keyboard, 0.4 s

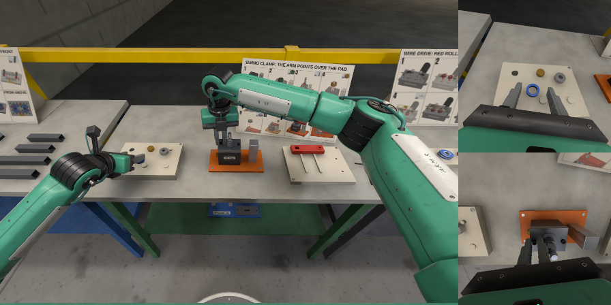R -28 448 487, 0 100 -1, 99 0 16, 13. L -326 477 442, 13 60 79, 99 0 -16, 54. Base. Head 0 46. Camera 1374, 0 72 69, 100 0 0

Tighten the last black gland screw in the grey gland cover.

R> q47 j1
